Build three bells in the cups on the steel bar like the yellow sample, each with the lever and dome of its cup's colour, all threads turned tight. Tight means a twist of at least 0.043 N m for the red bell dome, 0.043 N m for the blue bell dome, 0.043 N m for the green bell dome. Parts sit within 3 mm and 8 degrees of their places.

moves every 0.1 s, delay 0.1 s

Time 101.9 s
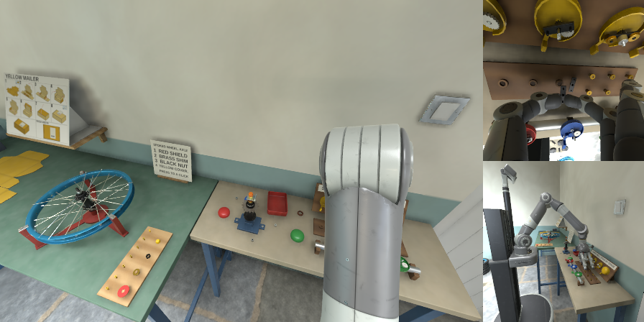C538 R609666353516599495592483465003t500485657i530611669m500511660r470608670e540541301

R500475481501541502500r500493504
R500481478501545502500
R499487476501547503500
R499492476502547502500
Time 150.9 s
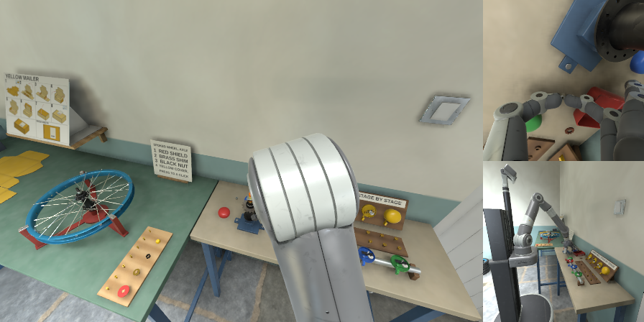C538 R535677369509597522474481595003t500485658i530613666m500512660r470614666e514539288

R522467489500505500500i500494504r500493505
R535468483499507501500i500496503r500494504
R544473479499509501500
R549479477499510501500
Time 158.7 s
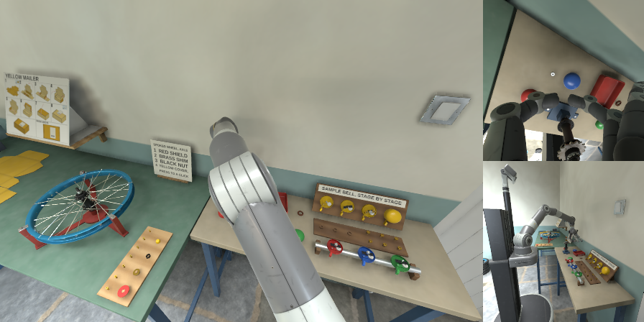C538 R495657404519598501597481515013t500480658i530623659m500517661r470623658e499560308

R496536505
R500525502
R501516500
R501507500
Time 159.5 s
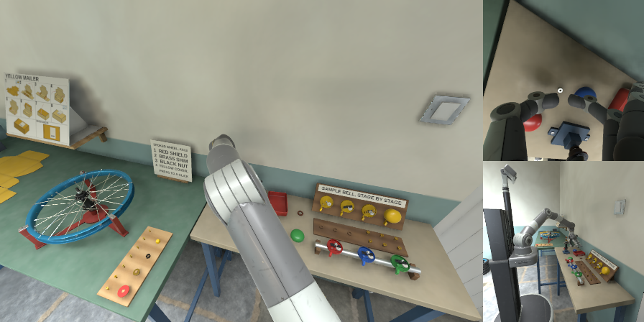C538 R493673406519598503597481515013t500480658i530622659m500517661r470625657e496569314

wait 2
R501505500
R501511500
R500514500
R500513500
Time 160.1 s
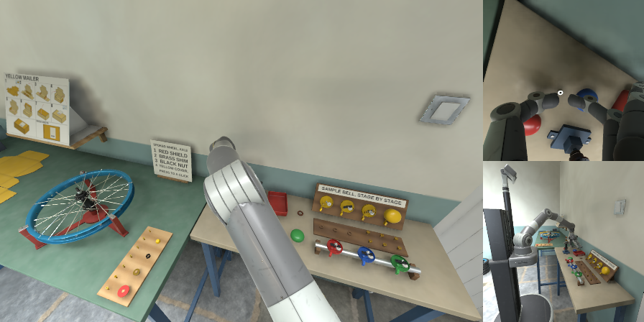C538 R494677406519598503597481515013t500480658i530622659m500517661r470625657e495570315

R500510500
R500506500
R500503499
hold
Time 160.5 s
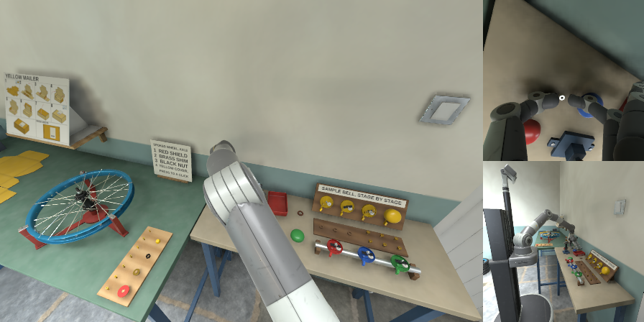C538 R494680406519598503597481515013t500480658i530622659m500517661r470625657e495572315

hold
hold
Rt500505500i500502498m500494500
hold
Rt500505500m500494500
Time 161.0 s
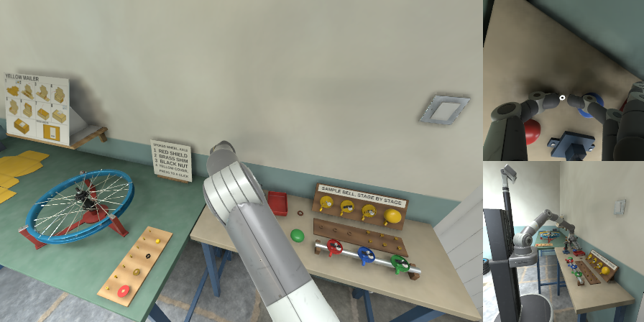C538 R494680406519598503597481515009t500482658i530622660m500515661r470625657e495571315

Rt500504499m500494499
Rt500499499m500499499
Rt500501498i500502498m500496497r500498502
Rt500502498i500498502m500495497r500493506
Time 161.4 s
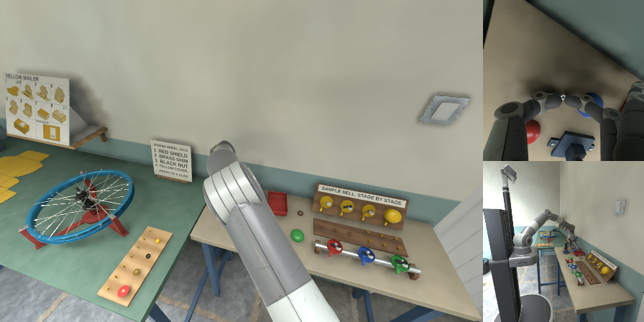C538 R494680406519598503597481515003t500484658i530621660m500511660r470625657e495571315

Ri500495504r500493506
R500496500i500494505r500492506
R500489500i500494504r500492506
R501477500i500495504r500492506
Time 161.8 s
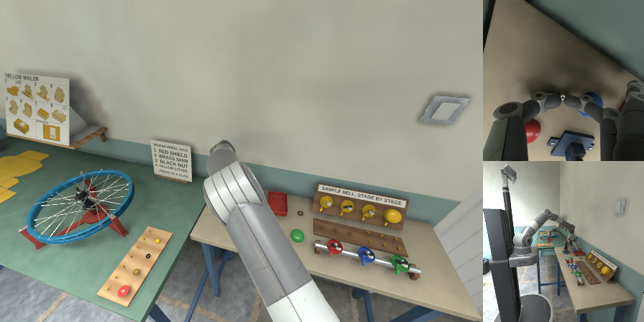C538 R494679406519598503597481515003t500484658i530616665m500511660r470616664e495571315

R503464498i500496503r500492505
R508454495i500495503r500492505
R515447490i500499501r500494504
R524447486t500503498i500499500r500494504
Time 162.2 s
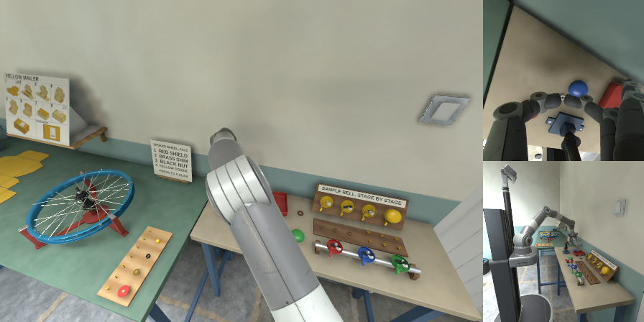C538 R497659404519598504597481515003t500484658i530609669m500511660r470606671e499561309

R531451481i500498501r500496502
R537457477499499500500
R542462474499498499500i500496502
R545468471499497499500i500496502r500498501
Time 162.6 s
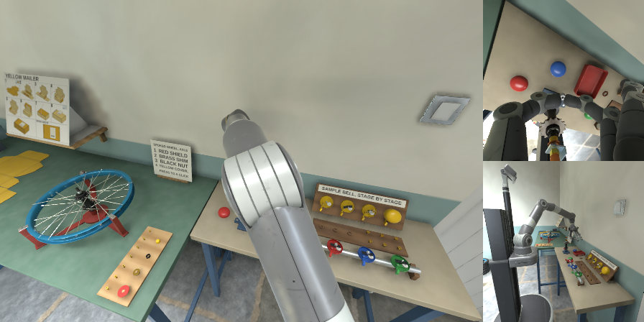C538 R512640394518598504597481516003t500484658i530607670m500511660r470602673e509546297

R547474470499494499500i500496502
R549479470499492500500i500496502
R551482470499490500500
R552486470499489499500
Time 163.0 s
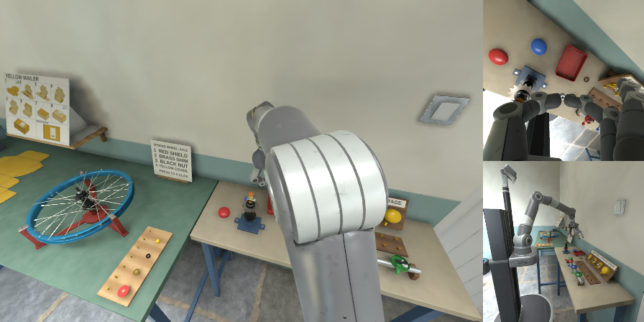C538 R533630381518598506594481528003t500484658i530602673m500511660r470600674e523534282

R551489469499488499500
R551492469499487499500
R552495470499487499500
R552497470500487500500
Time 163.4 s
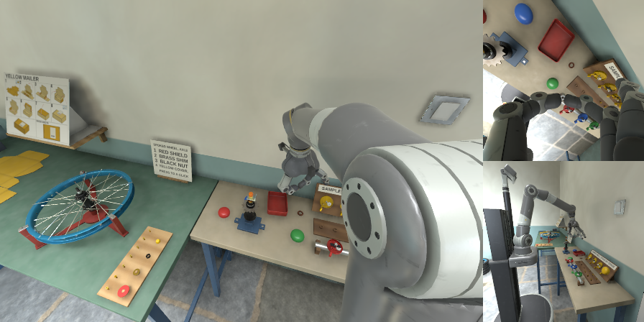C538 R556626368517598509587481546003t500484658i530601673m500511660r470600674e537528268

R551499471500486500500
R552501471499486499500
R552503471499486499500
R551505472500485500500
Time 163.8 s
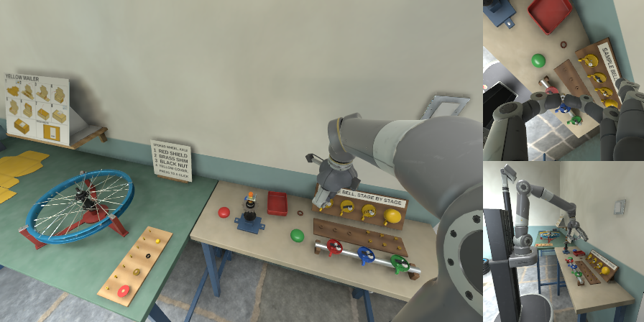C538 R579627355514598513575481564003t500484658i530601673m500511660r470600674e547526256

R552506471500485500500
R551509472499486499500
R551512473499486499500
R549514474500486499500
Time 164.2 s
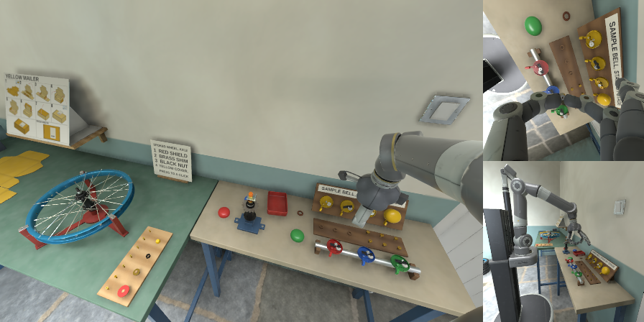C538 R601631343511598515559481579003t500484658i530601673m500511660r470600674e550526251

R546515475500486500500
R542517477500487500500
R539520480500488499500e491503536
R536522481500489499500
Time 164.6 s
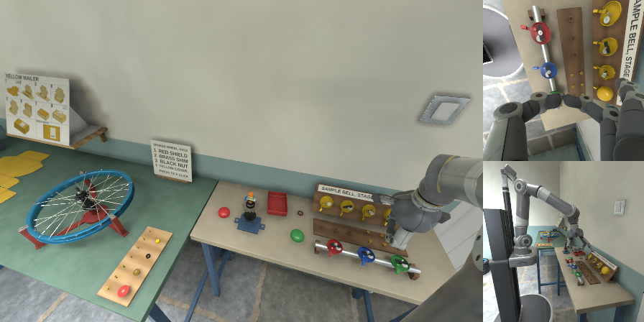C538 R620639332507598517542481589003t500484658i530601673m500511660r470600674e548527262

R533525484500490499500
R531531484500491499500
R524533487500493499500
R514531492500495499500e512511529
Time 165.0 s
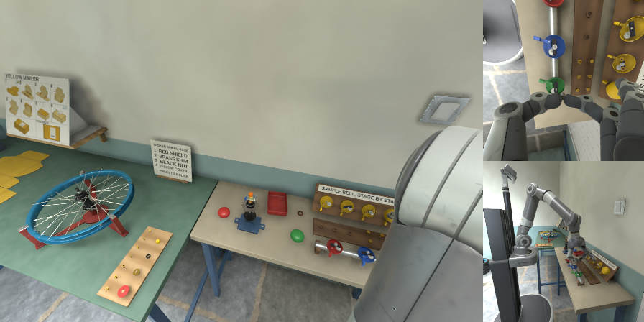C538 R632650326505598518531481593003t500484658i530601673m500511660r470600674e550530277

R507526496
R502518499
R500510499500500500500
R499505500
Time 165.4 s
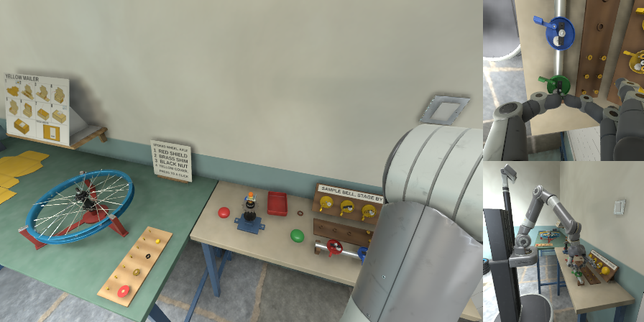C538 R635660325505598518528481594003t500484658i530601673m500511660r470600674e554534287

hold
hold
hold
R500500500
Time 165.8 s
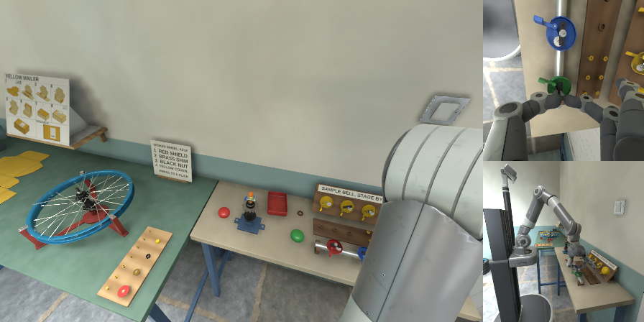C538 R635660325505598518528481594003t500484658i530601673m500511660r470600674e555535288

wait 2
R500502500
R499504500
R499505500
R500504500
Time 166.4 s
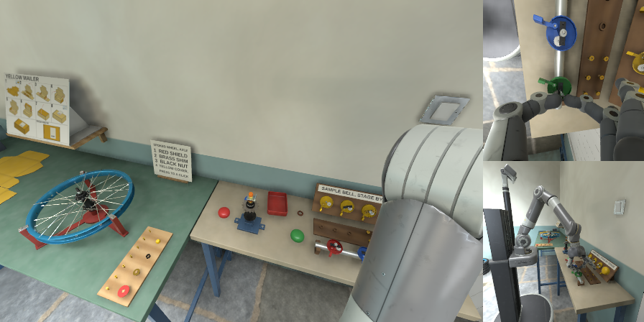C538 R634662325505598518528481594003t500484658i530601673m500511660r470600674e555535288

R500503499
hold
R500501500
hold
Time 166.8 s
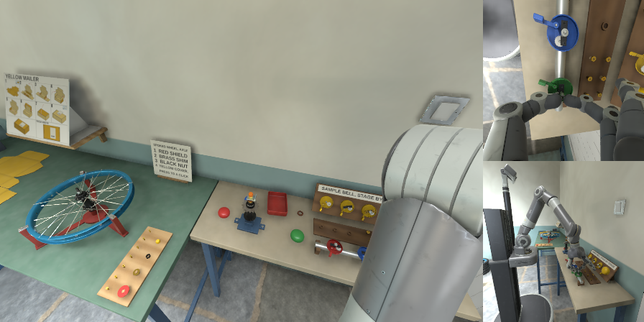C538 R634663324505598518528481594003t500484658i530601673m500511660r470600674e556535289

hold
hold
hold
hold
